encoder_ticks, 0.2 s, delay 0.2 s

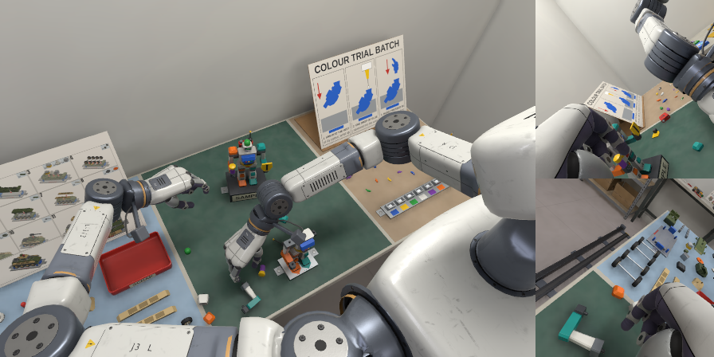R joints 69 6 -104 86 91 -39 -28, 377 158 82, -8 0 -100, -21 98 2, 25, tips 15 19 124, 15 75 125, 6 43 74, -10 40 66, -22 39 60. L joints 73 59 -92 83 -23 55 84, 543 205 232, 5 -50 -87, -8 86 -50, 20, tips 15 -22 125, 15 -72 125, 6 -43 74, -10 -40 66, -21 -39 60. Torso joints 803. Base. Camera 40 340 960, 51 -34 -79, -50 -87 5
2827,2119,862,3022,3087,1607,1724,25,15,19,124,15,75,125,6,43,74,-10,40,66,-22,39,60,2881,2715,999,2989,1784,2677,3004,20,15,-22,125,15,-72,125,6,-43,74,-10,-40,66,-21,-39,60,803,0,0,2048

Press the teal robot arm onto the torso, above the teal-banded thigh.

2791,2087,848,2976,3065,1621,1711,25,15,19,124,15,75,125,6,43,74,-10,40,66,-21,39,59,2882,2716,999,2991,1784,2677,3005,20,15,-22,124,15,-71,126,6,-43,74,-10,-40,66,-22,-39,60,803,0,0,2048
